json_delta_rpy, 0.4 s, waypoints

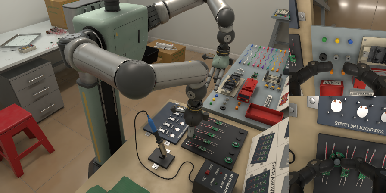R 477 -51 45, 0 5 -100, -24 97 5, 9, tips 0 -15 129, 23 104 128, 0 12 131, -23 104 128. L 463 286 136, 1 0 -100, 2 100 0, 15, tips 0 17 129, 23 -103 129, 0 -16 130, -23 -102 129. Base. Camera 698 -694 711, -48 67 -57, 83 56 -4

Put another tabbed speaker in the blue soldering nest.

{"right": {"position": {"x": -59.6, "y": -9.8, "z": -0.1}, "rotation": {"roll": 0.1, "pitch": 0.1, "yaw": -16.3}, "grip": 0.00, "thumb": {"thumb_x": 0.0, "thumb_y": 0.2, "thumb_z": -0.7}, "index": {"index_x": 0.0, "index_y": 0.5, "index_z": -0.6}, "middle": {"middle_x": 0.0, "middle_y": -2.6, "middle_z": -1.5}, "ring": {"ring_x": 0.0, "ring_y": 0.5, "ring_z": -0.6}}, "left": {"position": {"x": -0.1, "y": 0.3, "z": -0.3}, "rotation": {"roll": -0.1, "pitch": -0.3, "yaw": -0.4}, "grip": 0.13, "thumb": {"thumb_x": 0.0, "thumb_y": 0.6, "thumb_z": 0.0}, "index": {"index_x": 0.0, "index_y": 0.1, "index_z": 0.1}, "middle": {"middle_x": 0.0, "middle_y": -0.1, "middle_z": -0.1}, "ring": {"ring_x": 0.0, "ring_y": 0.1, "ring_z": 0.1}}, "base": {"forward": 0.1, "left": 0.1, "turn_left": 0.0}}
